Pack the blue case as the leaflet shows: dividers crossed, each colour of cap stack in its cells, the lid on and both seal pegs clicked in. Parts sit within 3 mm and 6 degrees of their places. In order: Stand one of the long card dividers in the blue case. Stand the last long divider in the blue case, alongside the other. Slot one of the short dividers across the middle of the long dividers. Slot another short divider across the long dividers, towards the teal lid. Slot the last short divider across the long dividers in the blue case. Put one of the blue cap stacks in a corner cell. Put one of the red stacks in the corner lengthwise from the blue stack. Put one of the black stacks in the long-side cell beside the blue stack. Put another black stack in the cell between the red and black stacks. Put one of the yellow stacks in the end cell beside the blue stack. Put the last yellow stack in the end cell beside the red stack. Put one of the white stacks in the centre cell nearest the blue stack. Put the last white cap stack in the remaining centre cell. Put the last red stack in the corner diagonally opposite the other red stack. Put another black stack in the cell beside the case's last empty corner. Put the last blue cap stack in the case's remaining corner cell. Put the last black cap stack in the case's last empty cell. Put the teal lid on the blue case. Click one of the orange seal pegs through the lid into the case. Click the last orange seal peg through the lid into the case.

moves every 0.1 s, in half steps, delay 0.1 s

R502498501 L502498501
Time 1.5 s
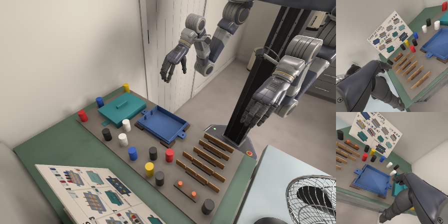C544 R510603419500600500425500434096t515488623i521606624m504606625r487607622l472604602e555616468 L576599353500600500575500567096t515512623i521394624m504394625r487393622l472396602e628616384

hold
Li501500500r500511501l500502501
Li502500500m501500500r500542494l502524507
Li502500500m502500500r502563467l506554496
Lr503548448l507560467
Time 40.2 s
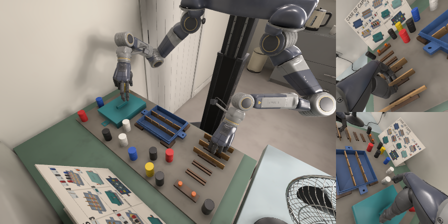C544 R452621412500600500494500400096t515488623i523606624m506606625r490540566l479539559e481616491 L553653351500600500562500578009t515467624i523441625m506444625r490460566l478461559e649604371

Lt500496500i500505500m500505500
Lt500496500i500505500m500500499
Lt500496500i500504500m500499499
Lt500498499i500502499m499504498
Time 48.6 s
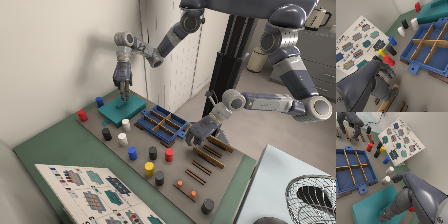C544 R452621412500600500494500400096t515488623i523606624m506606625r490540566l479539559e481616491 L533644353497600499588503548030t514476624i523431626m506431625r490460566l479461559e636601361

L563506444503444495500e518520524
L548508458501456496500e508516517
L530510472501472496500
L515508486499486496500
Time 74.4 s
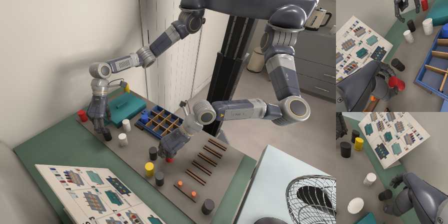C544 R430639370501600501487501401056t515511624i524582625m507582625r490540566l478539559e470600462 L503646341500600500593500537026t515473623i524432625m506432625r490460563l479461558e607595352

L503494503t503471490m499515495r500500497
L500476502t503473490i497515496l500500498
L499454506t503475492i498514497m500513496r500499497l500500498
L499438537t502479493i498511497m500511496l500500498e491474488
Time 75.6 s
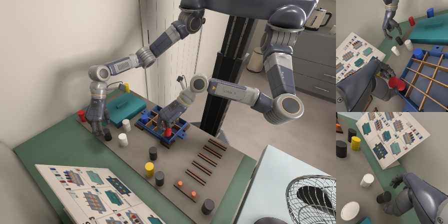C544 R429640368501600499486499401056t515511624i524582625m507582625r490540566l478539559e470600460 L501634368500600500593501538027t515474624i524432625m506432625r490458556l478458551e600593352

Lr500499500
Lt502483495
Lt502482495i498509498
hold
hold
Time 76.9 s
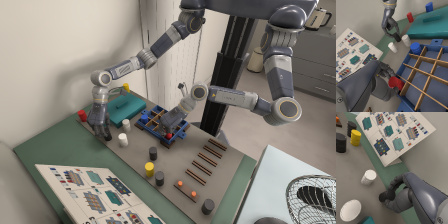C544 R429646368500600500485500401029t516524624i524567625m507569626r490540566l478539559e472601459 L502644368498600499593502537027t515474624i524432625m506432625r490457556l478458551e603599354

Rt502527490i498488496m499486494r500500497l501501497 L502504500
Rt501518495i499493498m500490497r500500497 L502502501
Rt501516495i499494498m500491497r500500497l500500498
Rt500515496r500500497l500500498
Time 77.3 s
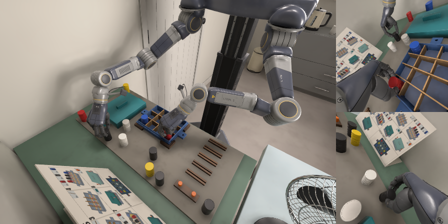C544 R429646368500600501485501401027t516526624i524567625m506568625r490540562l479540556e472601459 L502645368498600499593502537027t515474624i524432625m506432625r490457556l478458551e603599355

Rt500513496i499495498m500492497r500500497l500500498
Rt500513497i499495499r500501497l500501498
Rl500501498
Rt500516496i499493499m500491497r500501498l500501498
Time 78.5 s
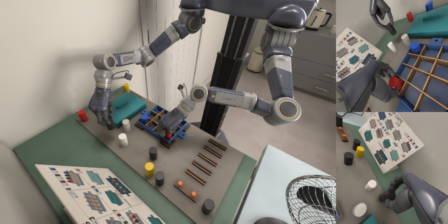C544 R439627371499600500485500401027t515525624i524566625m506568625r490543556l478542551e469600463 L502644368498600499593502537037t515479624i524427625m506427625r490457556l478458551e603599355

R621494535m500488496e528548532 L515436492r500502506l501502505
R623500534t501519495e533546527 L542428476500504500500r500501504l500500503
R621504535t501518495m499489496e536544522 L571432461500508498500r500500504l500500503
R615514532t501516495i499493498m499490496e540542521 L590454448501510498500r500500502l500500502
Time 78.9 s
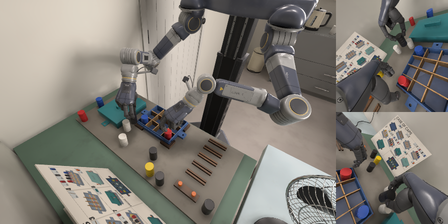C544 R464625378500600499486499401027t515525624i524566625m507568626r490543556l478542551e475610471 L508631364498600499593502536051t515486624i524420625m506420625r490459562l478460556e606594351

R602528529t501515496i499494498 L594478447501510498500r500500502
R564538518m500491497 L574492458501508498500r500500502l501500501e578490506
R524540507t501517496m500490497 L547498474501506498500r500500502l501500501
R502526501500500498500t501516496i499494499m500491497 L522500489r500501501
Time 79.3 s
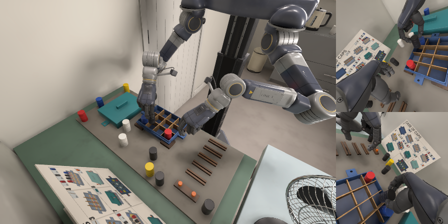C544 R482631383500600500486500401027t515525624i524566625m506568625r490543556l478542551e485619476 L525626354499600500596501529052t515487624i524420625m506420625r490459565l479460558e625590351

R499510502t501513497i499495499m500492497 Ll500501501
hold
Ri499495499
Rt500512497
hold
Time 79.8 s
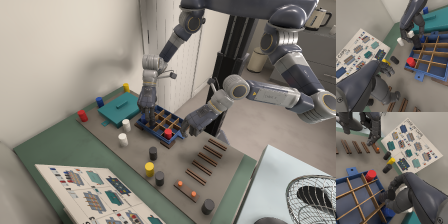C544 R482634383501600499486500401027t515525624i524566625m506568625r490543556l478542551e487621477 L527626353500600500596500529052t515487624i524420625m506420625r490460566l478461560e628590351

hold
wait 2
R500506502
R500514500
R500526500
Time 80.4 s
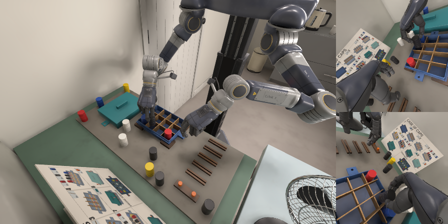C544 R482635383501600500486500401027t515525624i524566625m506568625r490543556l478542551e487621477 L527626353500600500596500529052t515487624i524420625m506420625r490460566l478461560e628590351

R500534502
R500536502
R500530502
R500522502
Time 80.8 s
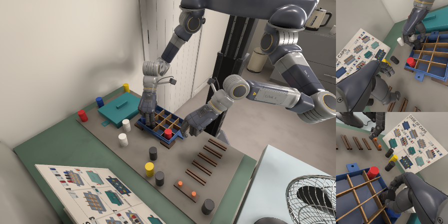C544 R482642383501600500486500401027t515525624i524566625m506568625r490543556l478542551e490623479 L527626353500600500596500529052t515487624i524420625m506420625r490460566l478461560e628590351

R500514502
R500506502
hold
hold
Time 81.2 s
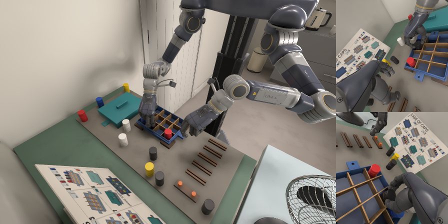C544 R482645383500600499486500401027t515525624i524566625m506568625r490543556l478542551e492625480 L527626353500600500596500529052t515487624i524420625m506420625r490460566l478461560e628590351

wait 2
Rt500507499i500498500m500496499 L483504496t500502500i500498500m500498500
R500498502t500501500i500500501m500499500 L463510490500498500500
Rt500499500i500501500m500501500 L435518487500496500500
R500496502t500497500i500503500m500503500 L413522481498494500500
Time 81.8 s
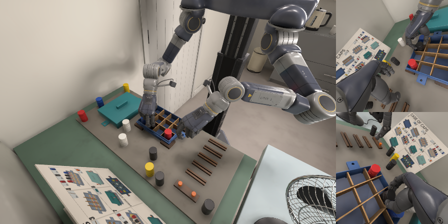C544 R482645383500600500486500401029t515524624i524567626m506568626r490543556l478542551e492625480 L521628351500600501595499530055t515488624i524418625m506418625r490460566l478461560e624590351

R500490502t500496500i500504500m500504500 L400526478498494500500e404494492
R500480502t500493500i500509500m500508500r500499502l500499501 L396528477498494500500e399490499
R497460505t500492500i500511500m500509500r500499504l501497503 L398530477499492502500e401492507
R491438512l500499504 L409530479499494502500
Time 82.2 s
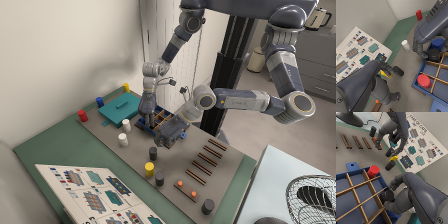C544 R481642383501600500486500401042t515518624i524574626m506575626r490542557l478541552e491624479 L499634346501600500594499534055t515488624i524418625m506418625r490460566l478461560e605589349

R469428534500498500500r500499506l500499503e460474503 L435524485499496502500
R445432556500494500500l500501504e462472521 L461518491
R427454573500492500500r500499505e476482539 L483510496499498502500
R418476581500492500500r500500502 L496502501
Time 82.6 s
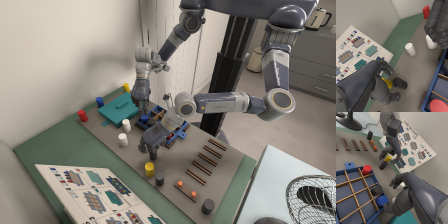C544 R472628391500600499489499401052t515513624i524580626m507580626r490541564l478540557e484619481 L486640343501600500593499536055t515488624i524418625m506418625r490460566l478461560e590588352

R418492581500494500500r500500501l500500501
R423498576502494500500r500500501
R442500557502494500500
R462498538l501499502
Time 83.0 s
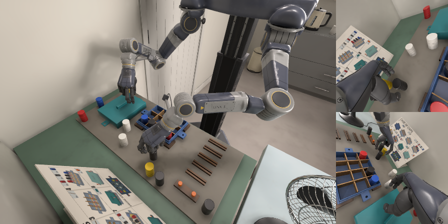C544 R455626408501600499493499400052t515513624i524580626m506580626r490540566l478540558e484618490 L486640343500600500593500537055t515488624i524418625m506418625r490460566l478461560e589588352

R484498518
Rl500499501
hold
hold
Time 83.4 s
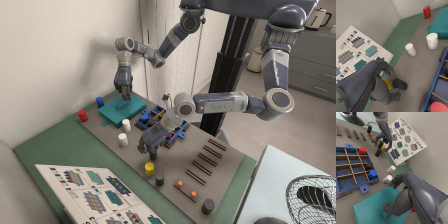C544 R452626412501600499494500400052t515513624i524580626m506580626r490540566l478539560e483618493 L486640343500600500593500537055t515488624i524418625m506418625r490460566l478461560e589588352

Rl501500500
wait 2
R497502513500512500500t500498500i500502499m500502499 L502510501t500491500i500508500m500508500
R492506529500526500500 L502524501t500487500i500512500m500512500
R488510544500542500500m500502500e536522522 L502528501t500488500i500512500m500512500
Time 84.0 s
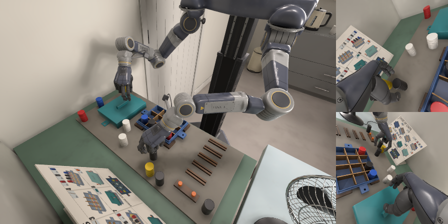C544 R451626413500600500491500400053t515513624i524581626m507580625r490540566l479539560e484618493 L486641343500600500593500537051t515486624i524420625m506420625r490460566l478461560e589589353

R483512558500554500500i500501500 L500524502t501498500i500502500m500501500
R481514566500562500500 L502514501t501486497i499507499m500507498r500499498l501499498
R479514569500566500500 L502504501t503471491i498514496m500514495r500500497
R479514569502566500500 L502498500500498500500t504463485i498520494m499520492r500500497l501500497
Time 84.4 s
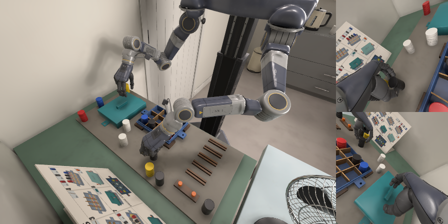C544 R447629424501600499454499411056t515511624i524582625m507583625r490540566l479539560e495625497 L486646343500600500593500537030t515475624i524430625m506430625r490460565l479461559e589591354

R479514569502564500500 Lt504466485r500500497l500500498
R477514569502566500500 L502498500500500500500t503466486r500500497l500500498
R477516569502566500500 L502496501t503470488i497517495m500517494r500500497l501499498
R479516567502566500500e530510495 L502480501t502473490i497515496m501515495r500500497l501499498
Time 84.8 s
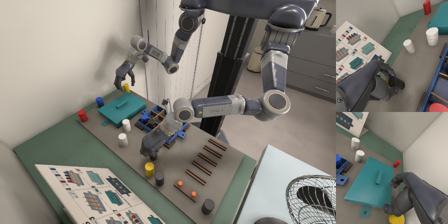C544 R442633439501600499417500444056t515511624i524583625m507583625r490540566l479539560e507630496 L486646343500600500593500537025t516472624i524432625m505431625r490460561l479461556e589591354

R479516567502564500500 L504462507t501478493i498512497m501512496l500499498
R479516567502562501500 L506444527t500482495i499510498m501510497r500499497l500500498
R480516562502560501500 L511438553t500486496i499509498m500509497l500500498e504478489
R487518548502546500500 L515452581t500488497i499507499m500507498l500499498e503486493
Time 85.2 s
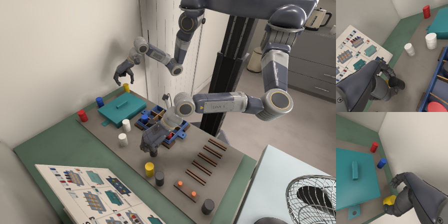C544 R437636454501600499401501489056t515511624i524583625m507583625r490540566l479539560e514632494 L486639346500600500593500537027t516473624i524432625m506431625r490460558l479460553e590589353

R491518531502528500500 L519476598t500490497i499505498m500506498r500499499e498500500
R497510515500514500500 L520494600t500488497i499506498m500507498e493510506
R501502504 L518502592t500487497r499498499e490512509
L514506569t501481495i499509498m500510497e490512509
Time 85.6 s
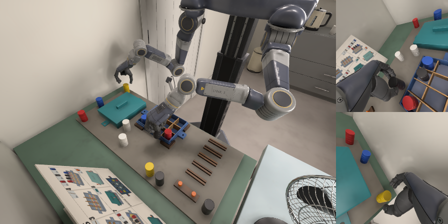C544 R435640461501600499401501514056t515511624i524583625m507583625r490540566l479539560e515633493 L490632365500600500593500537027t515474624i524432625m506431625r490458556l478459551e590588352

L508510543t501478493i499510497m500511496e492510508
L505508519i499511497m500512496
L503502505
Lt502479494
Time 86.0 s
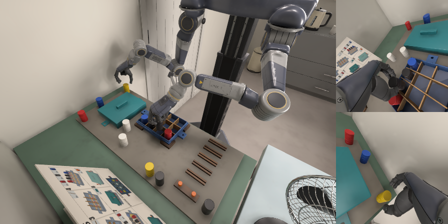C544 R435640461501600499401501514056t515511624i524583625m507583625r490540566l479539560e515632493 L491634375500600500593500537026t515473624i524432625m506431625r490457556l478458551e588590354

hold
hold
Lt502481494i498509498m499511496
Lt501482495m499510497
Li498508498
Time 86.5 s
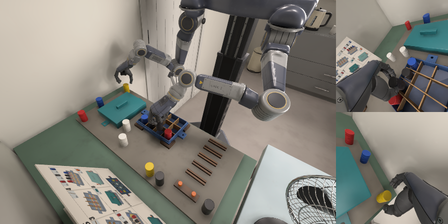C544 R435640461501600499401501514056t515511624i524583625m507583625r490540566l479539560e515632493 L491634375500600500593500537027t515474624i524433625m506432625r490457556l478458551e588590354

L502498500t501483495
hold
hold
R502512501t500505500i500496500m500496500 L504504501498500500500
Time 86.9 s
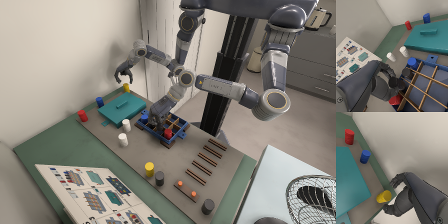C544 R435640461501600499401501514056t515511624i524583625m507583625r490540566l479539560e515632493 L491634375500600500593500537027t515474624i524432625m506432625r490457556l478458551e588590354

R502524501502500501500t500512500i500488500m500488500 L505514503497500503500
R502528501t500512500i500488500m500488500 L505526503497500503500
R502524500t500511500i500489500m500489500 L504532501
R502514500t500507499i499497500m500496499r500500499l500500499 L504534501498500500500
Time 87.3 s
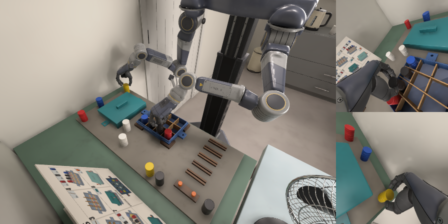C544 R435645461500600500401500514034t515523624i524571625m507571625r490540566l479539560e519633492 L492638375499600498593501537027t515474624i524432625m506432625r490457556l478458551e589592354

Rt502521494i498491498m499490496r500500497l500500498 L502530501
Rt504534487i498484495m499484493l500500497 L502522501
Rt504534486i498482494m499483493r500500497 L502514501e500500500
Rt503534486i498481494m500481493r500500497l501501497
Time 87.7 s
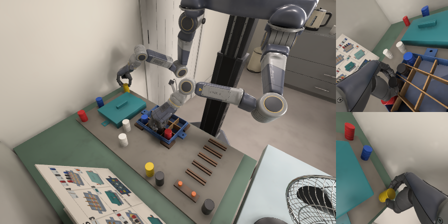C544 R435646461500600500401500514027t516527624i524569625m506569625r490540564l479539557e520633491 L492644375499600498593502537027t515474624i524432625m506432625r490457556l478458551e590596356

Rt503531488m500482494r500500497
Rt502529489i498484495m500484494r500500497l500501498
Rt502525491i498487496m500487495r500500497l500500498
Rt501520494i498490498m500489497l500500498
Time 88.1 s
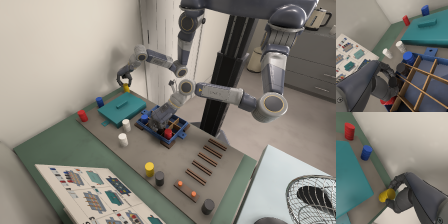C544 R435646461500600500401500514026t515527624i524568625m506568625r491540560l479540554e520633491 L492645375499600497593502537027t515474624i524432625m506432625r490457556l478458551e590595356

Rt501516495i498492498m500491497r499501497l500501498
Rt501514496i498493498m500492497l500501498
Rt500511498i499494499m500493498
R502496501t501515496i499492498m500492497r500502499l500501499 Lt500487497i499506499m500507498
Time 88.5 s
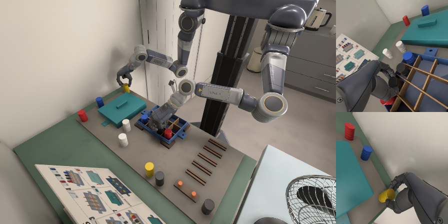C544 R435646461500600500401500514028t515526624i524568625m506568625r490541557l478541552e520633491 L492645375499600497593502537027t515474624i524432625m506432625r490457556l478458551e590595356

R502476501t501520495i499491498m500490497 L502500501t500496499i500502499m500503499
R503452497500498500500 Lt500501500i500499500m500499500
R514438482500484500500 Lt500502500i500498500m500498500
R529438464500466500500t502518495e462490515 L502498500t500503500i500497500m500497500
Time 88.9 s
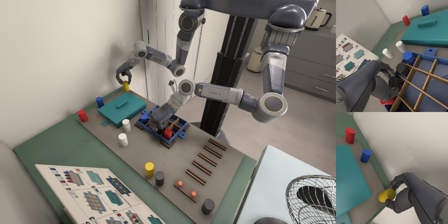C544 R435639461500600500401500512027t515526624i524568625m507568625r490543556l478542551e517633492 L492645375499600497593502537030t515476624i524431625m506430626r490457556l478458551e590595356

R543460447500450500500e486496510 L502492500t500504500i500496500m500496500
R553484436500438500500t502516496i498492498m499491497e509502502 L501482498t500511500i500489500m500489500r500502504l500500503
R556496431498434500500t501515496e516504496 L500462484500502500500t500511500i500490500r500501504l500501503
R556498431498434500500m500492497 L497450462500506500500i500493500r500502507l501502506
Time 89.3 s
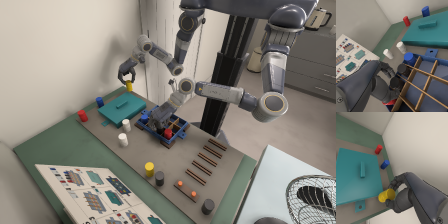C544 R444632448500600501404500472027t515526624i524568625m506568625r490543556l478542551e513632494 L492642375499600497593502537046t515484624i524422625m506422626r490458558l478459553e590594355

R556498431500434500500 L490460422502512500500
R555498429500436498500 L483480385502518500500r500499503l500500503
R553498430498436499500 L481492367502520500500r500500502l500500502
R554498432498434499500 L481498367502520500500r500500502e488474493
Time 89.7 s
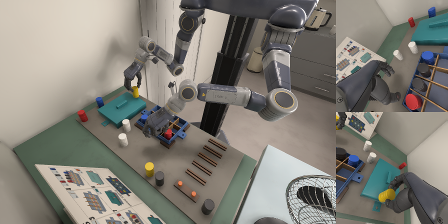C544 R456632433500600500429500430028t515526624i524568625m506568625r490543556l478542551e514632494 L489636356500600498596500527055t515489624i524418625m506418626r490459564l478460558e592589352

R554498432498434500500 L482502371502520500500
R554500432500436500500e446482505 L484504380500518500500
R554498432500436498500 L491516418500512500500
R552498432498434499500 L496524456499508502500
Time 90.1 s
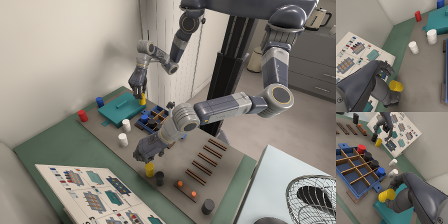C544 R467632417500600501471500404028t515526624i524568625m506568625r490543556l478542551e505630494 L484636329501600500599499514056t515489624i524418625m506418626r490459565l478461559e586584352

R552498434498436499500 L500520484
R549500439498442499500
R536506454498458500500
R522510472498474500500
